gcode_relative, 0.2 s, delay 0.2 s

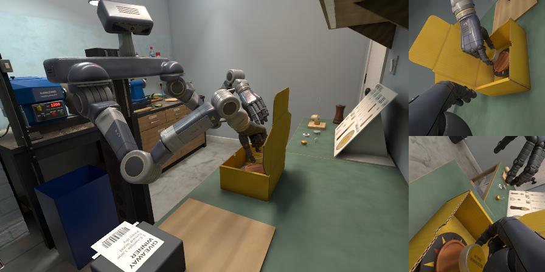R 563 34 87, 34 1 -94, 0 100 1, 30, tips 15 16 125, 15 77 125, 6 45 63, -10 43 56, -22 42 51. L 489 245 153, 35 9 -93, -57 81 -14, 96, tips 15 12 123, 21 -106 124, 4 -106 125, -13 -107 122, -28 -104 102. Base. Camera 764 -605 388, -51 80 -32, 85 52 -6

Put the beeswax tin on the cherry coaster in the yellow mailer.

T1 G91 G1 X-0.3 Y0.0 Z-8.6 A0.0 B0.0 C0.0 S14.3
